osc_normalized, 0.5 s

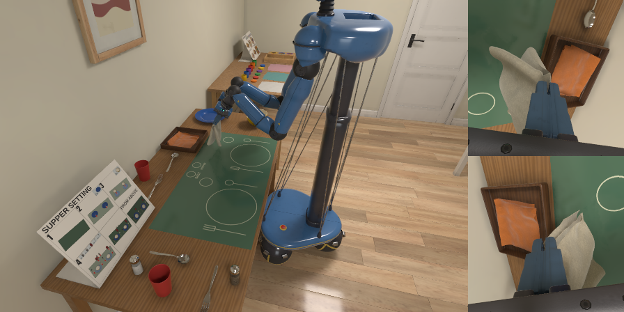R 572 -62 974, 50 2 -87, -86 -9 -50, 3. L 554 79 974, 51 2 -86, 86 9 51, 2. Base. Camera 70 1452 1719, 22 -80 -56, -97 -26 -1

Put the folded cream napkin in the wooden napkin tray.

[0.004, -0.047, 0.008, 0.056, -0.045, -0.112, 0.89, 0.103, -0.002, 0.003, 0.038, -0.041, -0.114, 1.00, 0.000, 0.000, 0.000]
